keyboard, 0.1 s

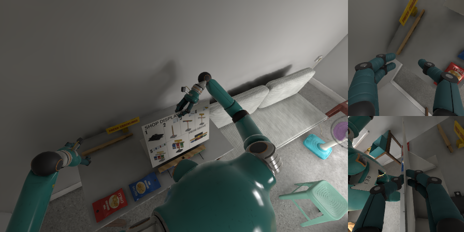R 89 670 490, -53 53 -67, -43 51 75, 0, tips 0 -6 145, 12 6 146, -12 8 146. L -354 693 266, -8 87 49, 82 34 -46, 48, tips 0 35 145, 12 -30 146, -12 -30 146. Base. Camera 968, 7 81 58, 100 -9 0

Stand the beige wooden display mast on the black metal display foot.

R> d1 f1 w1 L> f13 w15 k3 e2 j1 z6
